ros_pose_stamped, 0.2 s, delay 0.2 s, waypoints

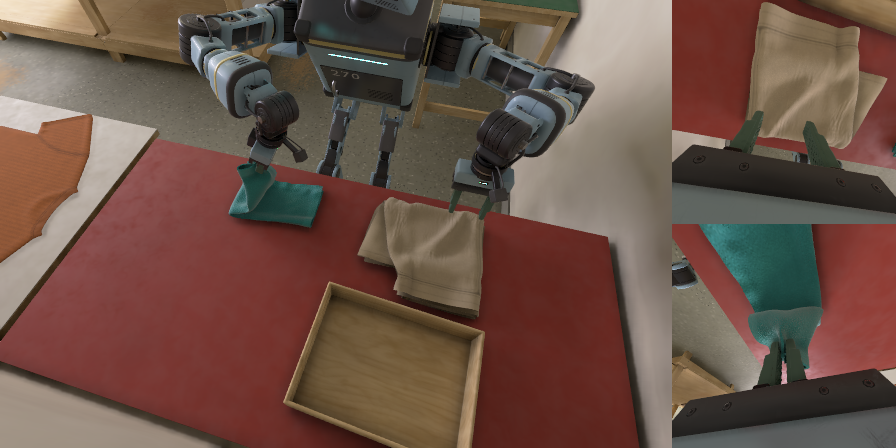R 551 -156 143, 0 -36 -93, 100 1 -1, 8. L 563 362 174, 14 1 -99, 0 -100 -1, 57. Base. Camera 1074 201 833, -50 -15 -85, -28 96 0
right_pose: {position: {x: 0.5509, y: -0.1565, z: 0.1435}, orientation: {x: 0.690, y: 0.701, z: -0.129, w: 0.127}}
right_gripper: {position: 0.0081}
left_pose: {position: {x: 0.5633, y: 0.3621, z: 0.1738}, orientation: {x: -0.998, y: 0.000, z: -0.070, w: 0.006}}
left_gripper: {position: 0.0566}
base: {forward: 0.0000, left: 0.0000, turn_left: 0.000}

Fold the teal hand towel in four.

right_pose: {position: {x: 0.5509, y: -0.1567, z: 0.1428}, orientation: {x: 0.690, y: 0.702, z: -0.124, w: 0.128}}
right_gripper: {position: 0.0048}
left_pose: {position: {x: 0.5629, y: 0.3613, z: 0.1752}, orientation: {x: -0.998, y: 0.000, z: -0.070, w: 0.007}}
base: {forward: -0.0001, left: -0.0009, turn_left: 0.000}
